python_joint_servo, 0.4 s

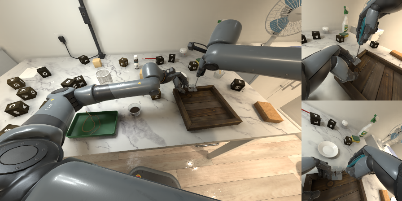R joints 100 68 -89 116 69 -75 89, 611 -136 136, 0 0 -100, 96 -27 0, 1, tips 24 36 122, 25 62 126, 6 45 119, -14 43 56. L joints 52 49 -57 116 51 -40 83, 561 -73 66, -14 -71 -69, -98 22 -3, 34, tips 17 -22 124, 26 -72 125, 6 -72 124, -15 -72 121. Torso joints 438. Base. Head 13 50. Camera 123 17 439, 63 14 -76, 22 -98 0
right.servo_j([1.741, 1.192, -1.559, 2.020, 1.205, -1.315, 1.547])
right.gripper.move(0.001)
right.move_thumb(0.024, 0.036, 0.122)
right.move_index(0.025, 0.062, 0.126)
right.move_middle(0.006, 0.045, 0.119)
right.move_ring(-0.014, 0.043, 0.056)
left.servo_j([0.915, 0.862, -0.997, 2.027, 0.883, -0.705, 1.448])
left.gripper.move(0.034)
left.move_thumb(0.017, -0.022, 0.124)
left.move_index(0.026, -0.072, 0.125)
left.move_middle(0.006, -0.072, 0.124)
left.move_ring(-0.015, -0.072, 0.121)
torso.move(0.438)
base.move(0.000, 0.000, 0.000)
head.move(0.219, 0.866)

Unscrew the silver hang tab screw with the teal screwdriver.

right.servo_j([1.787, 1.007, -1.580, 1.876, 1.286, -1.614, 1.966])
right.move_thumb(0.023, 0.051, 0.116)
right.move_index(0.023, 0.045, 0.120)
right.move_middle(0.006, 0.045, 0.118)
right.move_ring(-0.013, 0.043, 0.056)
left.servo_j([0.909, 0.855, -1.007, 2.011, 0.898, -0.704, 1.444])
left.gripper.move(0.035)
left.move_thumb(0.017, -0.021, 0.124)
left.move_ring(-0.015, -0.076, 0.123)
